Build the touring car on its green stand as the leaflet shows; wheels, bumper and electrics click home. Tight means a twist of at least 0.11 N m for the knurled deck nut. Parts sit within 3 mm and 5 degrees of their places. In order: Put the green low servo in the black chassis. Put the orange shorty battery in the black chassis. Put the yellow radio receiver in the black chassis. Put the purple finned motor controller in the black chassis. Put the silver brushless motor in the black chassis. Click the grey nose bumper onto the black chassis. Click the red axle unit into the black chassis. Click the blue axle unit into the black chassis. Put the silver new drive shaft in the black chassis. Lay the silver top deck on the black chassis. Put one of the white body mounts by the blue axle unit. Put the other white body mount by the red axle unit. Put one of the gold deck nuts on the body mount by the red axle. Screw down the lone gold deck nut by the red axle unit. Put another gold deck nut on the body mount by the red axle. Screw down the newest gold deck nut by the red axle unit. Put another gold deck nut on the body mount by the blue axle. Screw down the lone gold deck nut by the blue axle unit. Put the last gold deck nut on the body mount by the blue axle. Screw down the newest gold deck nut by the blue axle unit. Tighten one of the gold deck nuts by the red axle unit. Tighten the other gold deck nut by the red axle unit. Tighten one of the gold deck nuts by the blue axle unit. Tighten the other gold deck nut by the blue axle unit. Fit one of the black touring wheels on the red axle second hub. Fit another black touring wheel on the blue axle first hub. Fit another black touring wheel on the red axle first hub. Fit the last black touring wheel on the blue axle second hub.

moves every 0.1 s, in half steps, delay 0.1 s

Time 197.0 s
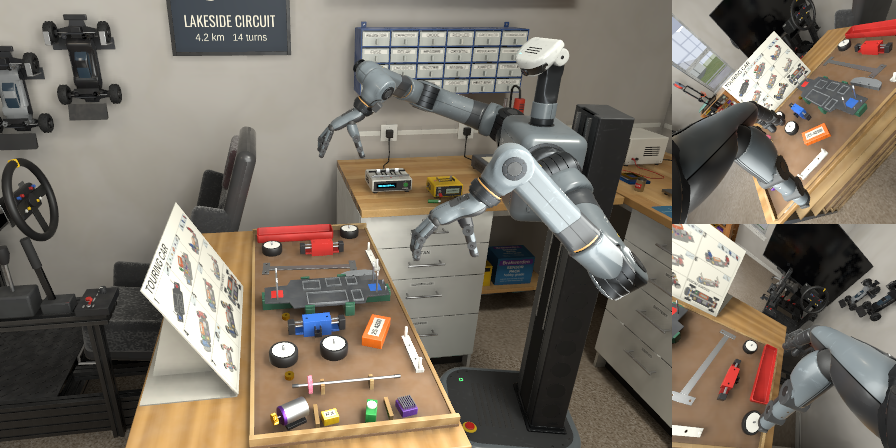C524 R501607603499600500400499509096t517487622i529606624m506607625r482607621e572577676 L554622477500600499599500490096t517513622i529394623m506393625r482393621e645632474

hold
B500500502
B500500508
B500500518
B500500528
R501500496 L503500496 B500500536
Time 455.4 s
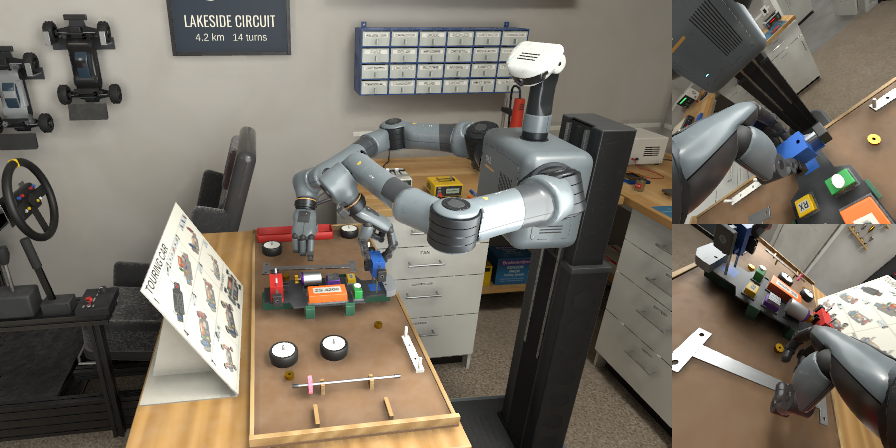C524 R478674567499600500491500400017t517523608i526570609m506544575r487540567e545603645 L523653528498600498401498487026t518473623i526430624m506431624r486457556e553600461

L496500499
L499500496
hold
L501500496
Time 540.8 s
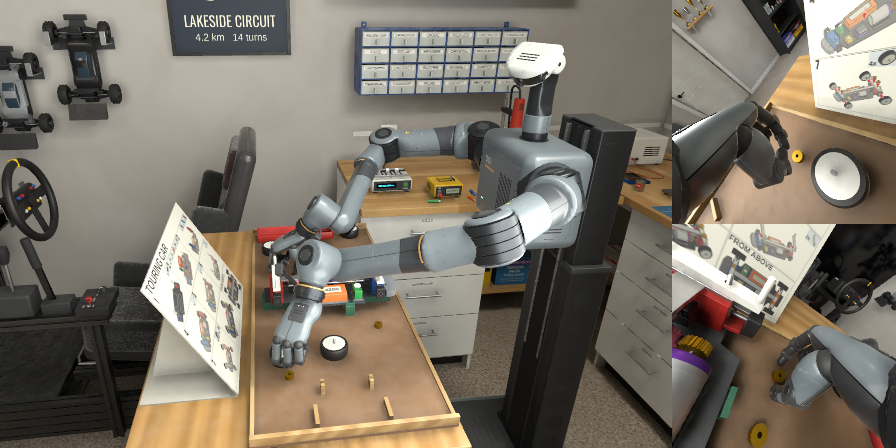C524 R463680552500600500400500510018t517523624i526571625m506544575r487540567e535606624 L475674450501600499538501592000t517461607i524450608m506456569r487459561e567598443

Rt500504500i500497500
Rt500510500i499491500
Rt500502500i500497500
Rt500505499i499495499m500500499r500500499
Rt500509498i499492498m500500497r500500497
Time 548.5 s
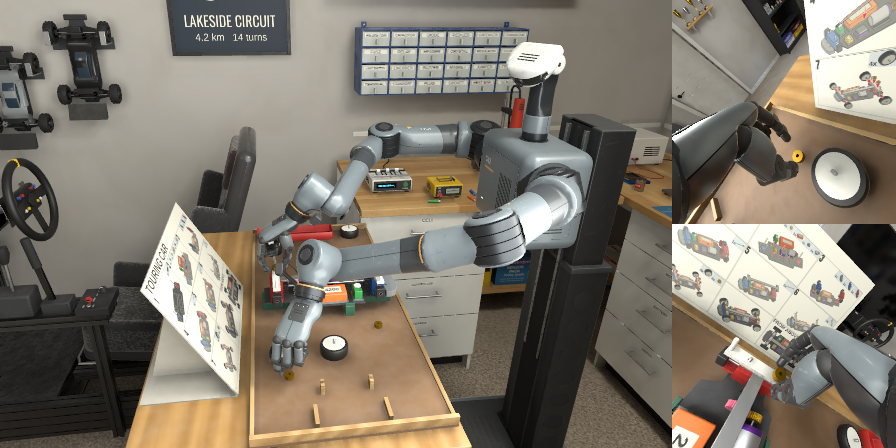C524 R460658525500600498401500487013t517525623i525567625m506543570r487541563e532598607 L475674450500600499538501592018t517478623i526430625m506456575r487460567e567598443

hold
hold
R502498502m500500501r500500501
R505498505502500500500
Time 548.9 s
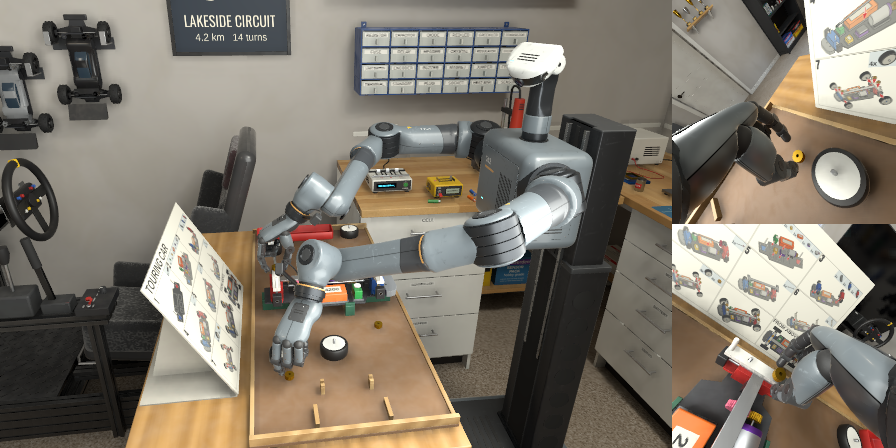C524 R460658525500600498401500487014t517525623i525568625m506544574r487540566e532598607 L475674450500600499538501592018t517478623i526430625m506456575r487460567e567598443

R509496506
R511496506502500500500
R509496506502500500500
R507498507
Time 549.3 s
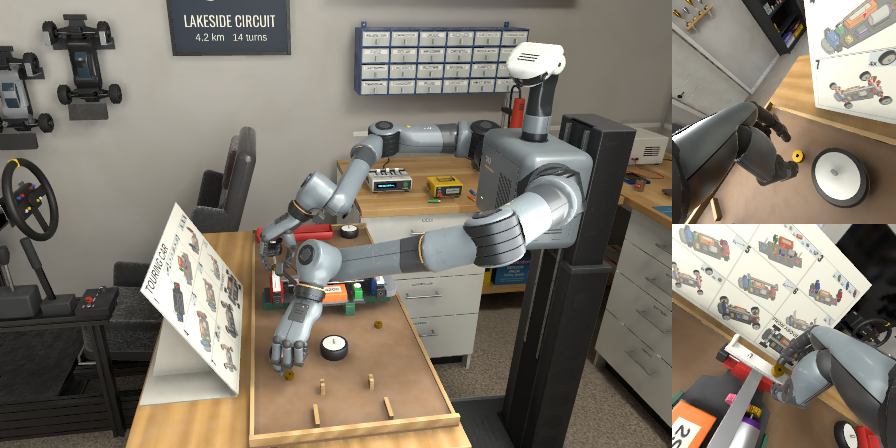C524 R461658526499600500401499487015t517525623i526570626m506544575r487540567e532597608 L475674450501600499538501592018t517478623i526430625m506456575r487460567e567598443

R504498511i500498499
R505498513i500497499
R508500512
R508500510i500496499
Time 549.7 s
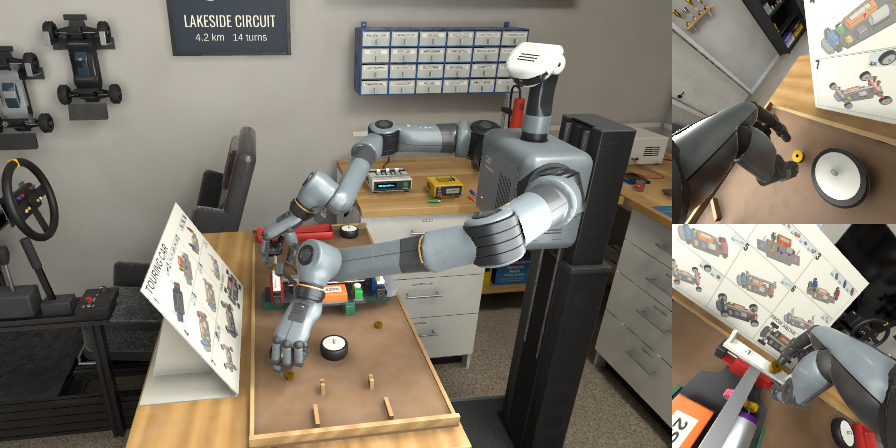C524 R462657528499600500401499487016t517525623i526571625m506544575r487540567e533597611 L475674450501600499538501592018t517478623i526430625m506456575r487460567e567598443

R509500506i500495499
R511500504
R514500503i500494499
R516498501
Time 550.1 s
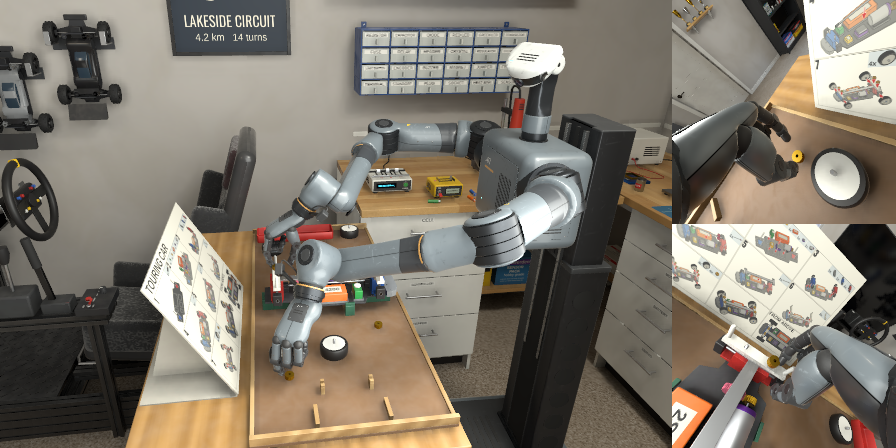C524 R463658530499600500401499487016t517525623i526571625m506544575r487540567e533597613 L475674450501600499538501592018t517478623i526430625m506456575r487460567e567598443

R515498499i499493498
R515498495
R514500493
R512498490i500498500
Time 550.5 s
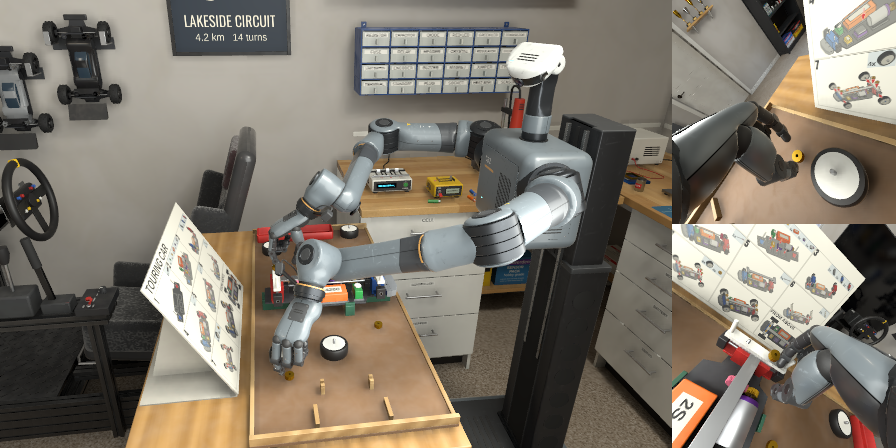C524 R466657530499600500401499487013t517525623i525565624m506544575r487540567e533597615 L475674450501600499538501592018t517478623i526430625m506456575r487460567e567598443

R511498488
R509500486i500501501
R505500485i500503501
R503500484i500504501
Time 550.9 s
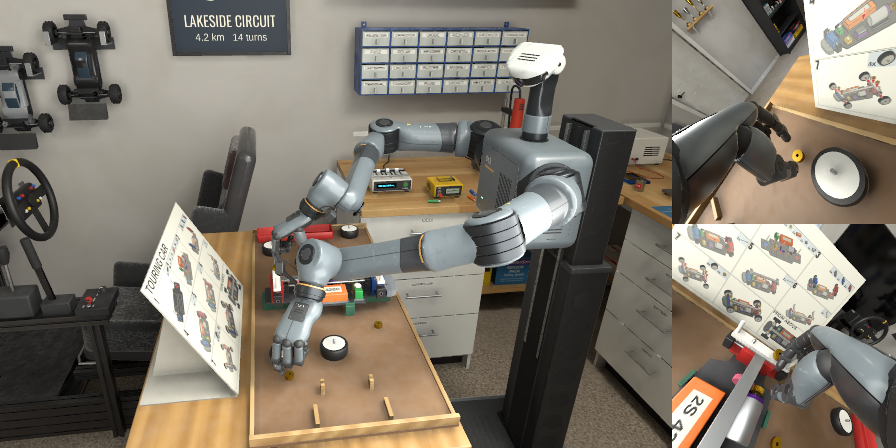C524 R468657529499600500401499487012t517525623i525563624m506544575r487540567e533597614 L475673450500600499538501592018t517478623i526430625m506456575r487460567e567598443

R499500484i501505501
R497502485i501507502
R495502487i501508502
R494502489i501508502
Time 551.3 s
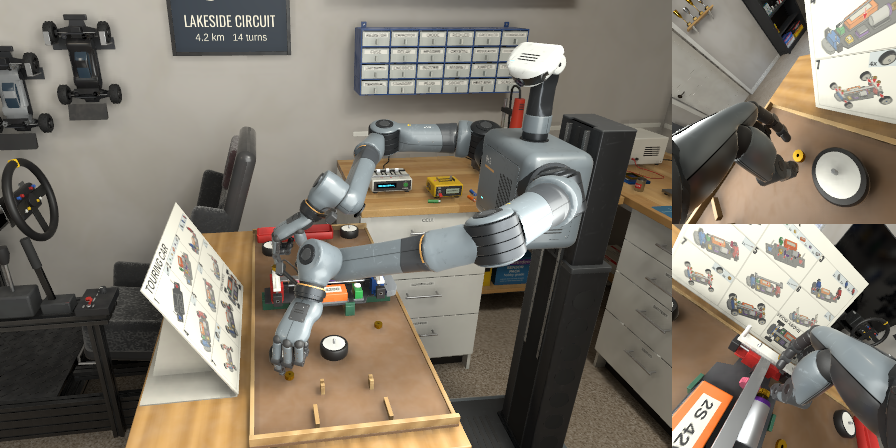C524 R468657526499600500401499487012t517525623i525563624m506544575r487540567e533597612 L475673450500600499538501592018t517478623i526430625m506456575r487460567e567598443

R489502492i501508501e498492487
R487502493i501509501e498492487
R485502495e498500487
R484502499i501509501
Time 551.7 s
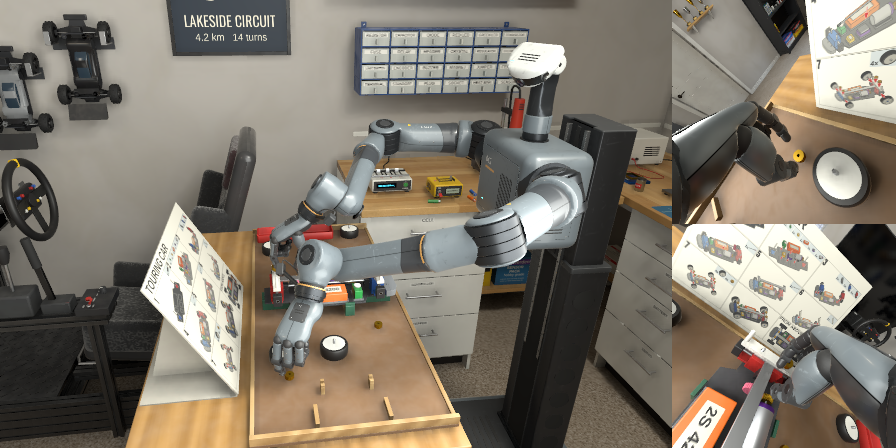C524 R467657523499600500401499486014t517525623i525566624m506544575r487540567e532596609 L475674449500600499538501592018t517478623i526430625m506456575r487460567e567598443

R483502505 L497500504
R484500507
R486498507i500502501
R489498506
